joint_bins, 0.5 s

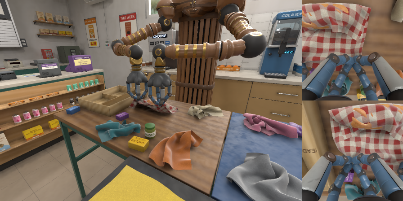R joints 44 68 -101 107 65 -87 20, 616 -141 92, 1 0 -100, 71 71 0, 8, tips 0 -15 174, 12 -1 174, 0 13 174, -10 -3 173. L joints 30 65 -96 101 64 -89 27, 616 22 92, 0 0 -100, -71 71 0, 5, tips 0 14 176, 8 2 172, 2 -11 175, -12 0 174. Torso joints 436. Base. Camera 1256 401 391, -77 -53 -36, -56 83 -2

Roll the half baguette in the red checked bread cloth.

138 131 125 157 123 123 145 0 128 128 128 128 128 128 128 128 128 128 128 128 135 128 126 156 122 119 147 0 128 128 128 128 128 128 128 129 128 128 128 128 128 128 128 128
